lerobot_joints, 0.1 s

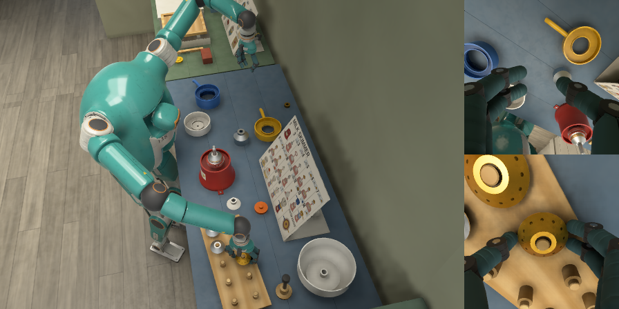R joints 82 43 -97 47 106 -64 8, 591 -299 31, 1 1 -100, 99 17 1, 55, tips 0 -36 145, 12 36 147, -12 36 147. L joints 117 108 -100 117 -71 91 4, 332 422 324, 0 1 -100, 91 -42 0, 33, tips 0 26 145, 12 -25 146, -12 -24 146. Torso joints 486. Base. Camera 862 -899 1470, -27 57 -78, 92 39 -4
{"right_j1.pos": 81.6, "right_j2.pos": 42.9, "right_j3.pos": -96.6, "right_j4.pos": 47.3, "right_j5.pos": 106.0, "right_j6.pos": -63.8, "right_j7.pos": 8.4, "right_grip.pos": 43, "right_thumb_x.pos": 0.0, "right_thumb_y.pos": -36.3, "right_thumb_z.pos": 145.2, "right_index_x.pos": 11.5, "right_index_y.pos": 35.6, "right_index_z.pos": 146.6, "right_middle_x.pos": -11.5, "right_middle_y.pos": 35.6, "right_middle_z.pos": 146.8, "left_j1.pos": 116.6, "left_j2.pos": 108.5, "left_j3.pos": -99.6, "left_j4.pos": 116.7, "left_j5.pos": -71.2, "left_j6.pos": 91.2, "left_j7.pos": 4.2, "left_grip.pos": 26, "left_thumb_x.pos": 0.0, "left_thumb_y.pos": 25.5, "left_thumb_z.pos": 145.0, "left_index_x.pos": 11.5, "left_index_y.pos": -24.5, "left_index_z.pos": 146.3, "left_middle_x.pos": -11.5, "left_middle_y.pos": -24.4, "left_middle_z.pos": 146.4, "t1.pos": 485.7, "forward.pos": 0.0, "left.pos": 0.0, "turn_left.pos": 0.0}

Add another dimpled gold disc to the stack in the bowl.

{"right_j1.pos": 81.7, "right_j2.pos": 43.0, "right_j3.pos": -96.6, "right_j4.pos": 47.6, "right_j5.pos": 106.0, "right_j6.pos": -63.8, "right_j7.pos": 8.6, "right_grip.pos": 42, "right_thumb_x.pos": 0.0, "right_thumb_y.pos": -35.2, "right_thumb_z.pos": 145.2, "right_index_x.pos": 11.5, "right_index_y.pos": 35.3, "right_index_z.pos": 146.6, "right_middle_x.pos": -11.5, "right_middle_y.pos": 35.3, "right_middle_z.pos": 146.7, "left_j1.pos": 116.5, "left_j2.pos": 108.5, "left_j3.pos": -99.6, "left_j4.pos": 116.7, "left_j5.pos": -71.2, "left_j6.pos": 91.2, "left_j7.pos": 4.2, "left_grip.pos": 26, "left_thumb_x.pos": 0.0, "left_thumb_y.pos": 25.2, "left_thumb_z.pos": 145.2, "left_index_x.pos": 11.5, "left_index_y.pos": -24.5, "left_index_z.pos": 146.4, "left_middle_x.pos": -11.5, "left_middle_y.pos": -24.5, "left_middle_z.pos": 146.5, "t1.pos": 485.7, "forward.pos": 0.0, "left.pos": 0.0, "turn_left.pos": 0.0}
